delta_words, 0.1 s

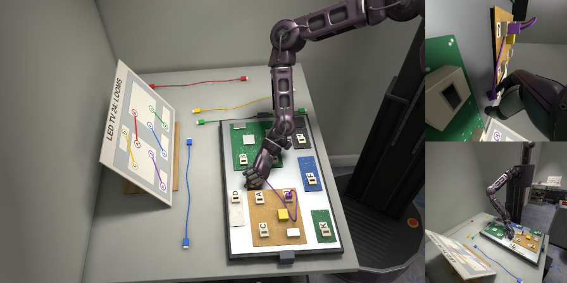R 46 986 637, -74 67 -3, 4 1 -100, 19, tips 13 18 105, 13 61 106, 5 37 62, -8 34 56, -18 33 50. Base. Camera 1040, -5 78 63, 100 6 0

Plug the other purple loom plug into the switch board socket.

R left 2 up 4 near 1 open 1t500500500i500500500m500500500r500500500l500500500 B500500500
